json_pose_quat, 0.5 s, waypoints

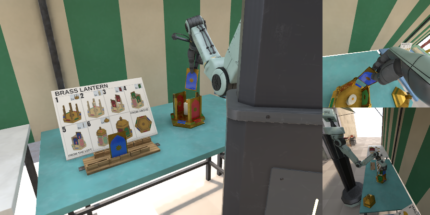R 644 296 1058, 7 12 -99, 99 -14 5, 0, tips 20 46 148, 30 65 150, 9 63 150, -14 51 67. Base. Camera -468 139 1240, 90 28 -33, 28 -96 -6
{"arm": {"position": [0.644, 0.296, 1.058], "rotation": [0.022, -0.751, -0.657, -0.066], "gripper": 0.000, "thumb": [0.020, 0.046, 0.148], "index": [0.030, 0.065, 0.150], "middle": [0.009, 0.063, 0.150], "ring": [-0.014, 0.051, 0.067]}, "base": [0.000, 0.000, 0.000]}

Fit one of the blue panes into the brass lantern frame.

{"arm": {"position": [0.647, 0.298, 1.050], "rotation": [0.025, -0.734, -0.675, -0.069], "thumb": [0.019, 0.057, 0.145], "index": [0.030, 0.060, 0.148], "middle": [0.008, 0.058, 0.147]}}
